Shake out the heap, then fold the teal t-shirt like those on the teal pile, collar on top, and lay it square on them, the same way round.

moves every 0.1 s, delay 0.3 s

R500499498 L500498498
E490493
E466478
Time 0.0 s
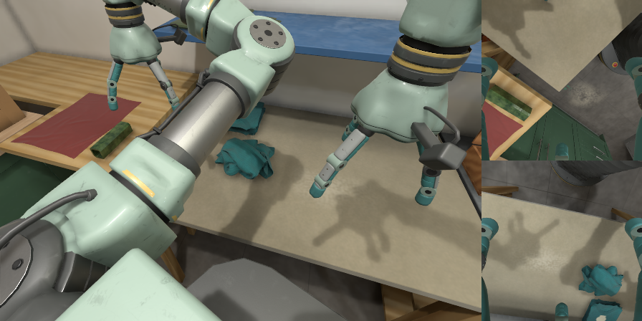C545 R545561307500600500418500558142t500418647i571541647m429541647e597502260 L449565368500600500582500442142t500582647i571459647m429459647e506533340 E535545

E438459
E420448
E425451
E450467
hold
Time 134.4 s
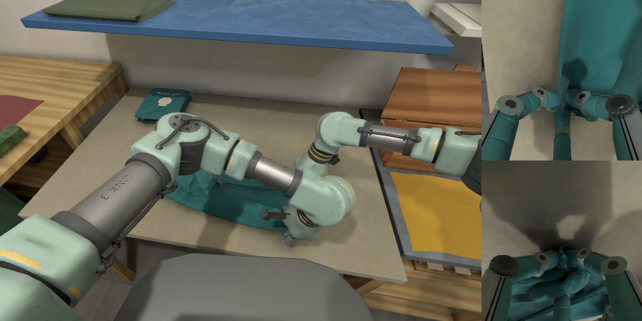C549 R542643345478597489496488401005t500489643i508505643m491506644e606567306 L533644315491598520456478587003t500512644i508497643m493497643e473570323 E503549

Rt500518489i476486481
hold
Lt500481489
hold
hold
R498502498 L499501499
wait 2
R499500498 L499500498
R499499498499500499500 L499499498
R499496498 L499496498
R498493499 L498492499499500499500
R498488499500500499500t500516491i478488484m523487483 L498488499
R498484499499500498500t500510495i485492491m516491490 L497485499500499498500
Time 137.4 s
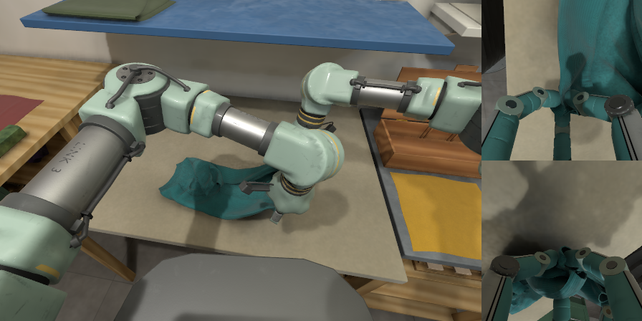C549 R532617347485598485495484401006t500488644i509504644m490505645e595548314 L523617318498598518452483586003t500511644i508496643m493497643e457548328 E503549

R481483505 L482482504500499499500
R481483505500500499500 L482483505500499498500
R481484505500500498500 L481484505
R480485505499499498500 L480485505501499498500
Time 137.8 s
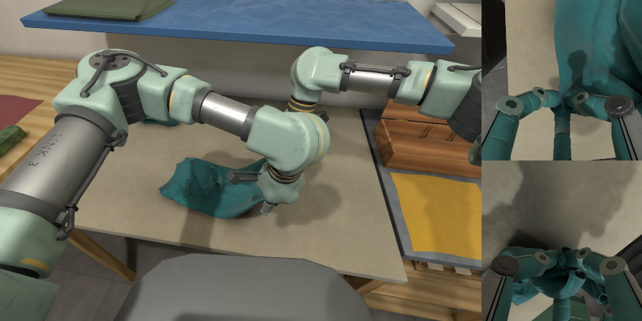C549 R527611349487598483495483402006t500488644i509504644m490505645e589544316 L517611320499598518451484586003t500511644i508496643m493497643e450543328 E503549

R479487505 L479486505e474498499
R479487506499500499500 L479488505500499498500
R479490505500500499500 L479490506
R479491506500500498500e471493506 L479491506500500499500
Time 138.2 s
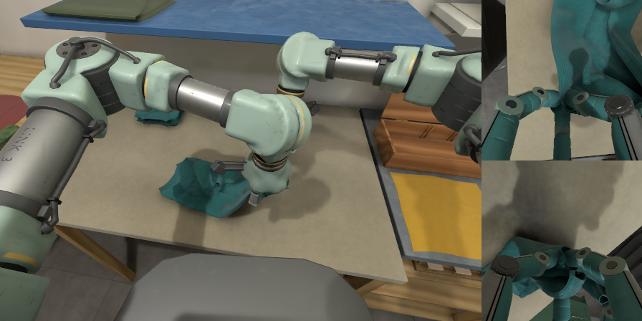C549 R520606352489598482495482402006t500488644i509504644m490505645e581540319 L511606322501598519450485585003t500511644i508496643m493497643e441540328 E503549

R479492506 L479491506501500499500
R479492506499500498500 L478492505501499498500
R479493505 L478493506
R480495505 L479494505500499498500
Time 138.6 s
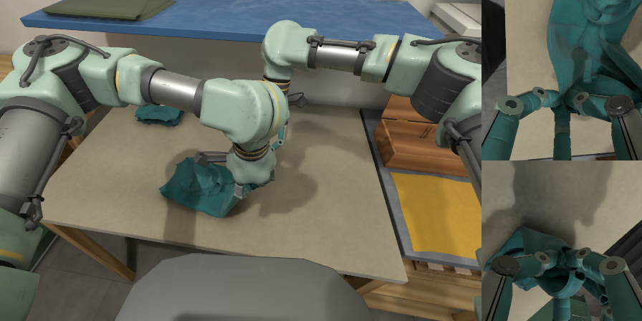C549 R513603354491598482495481402006t500488644i509504644m490505645e572537321 L504603325503598518449486585003t500511644i508496643m493497643e432540327 E503549

R482495505500500499500 L482495505
R485497504 L485496504
R488497502500500499500 L488498503500500499500
R491498502500500499500 L490498502
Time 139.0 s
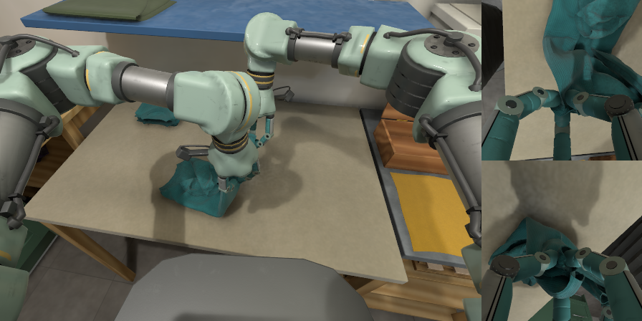C549 R505601357492598481495480402006t500488644i509504644m490505645e563537322 L495600327506598519448487584003t500511644i508496643m493497643e423540325 E503549

R493498501 L493499501
R496499501 L496498500
R498499499
hold
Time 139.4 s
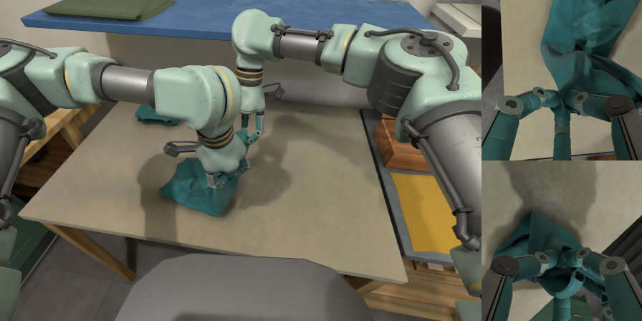C549 R501600358494598480495480402006t500488644i509504644m490505645e557537322 L492600328507598519448487584003t500511644i508496643m493497643e418541324 E503549

hold
hold
hold
R502498499 L501499499
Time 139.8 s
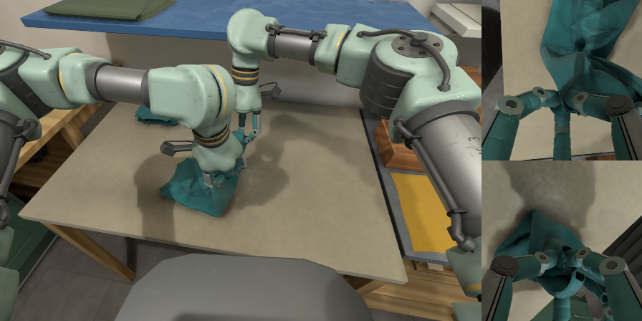C549 R500600358494598480495480402006t500488644i509504644m490505645e556537322 L491600329506598519448487584003t500511644i508496643m493497643e418541324 E503549

R503499498
hold
hold
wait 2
R502498498 L502499498
